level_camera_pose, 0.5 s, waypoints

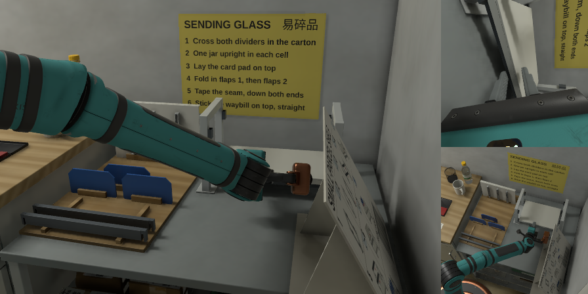R 85 439 927, 20 42 88, 9 -91 41, 29. Base. Camera 509, -1 36 93, 100 2 0
R521610482520542588509409541029 B500500500

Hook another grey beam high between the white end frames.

R475602465513583554520445581029
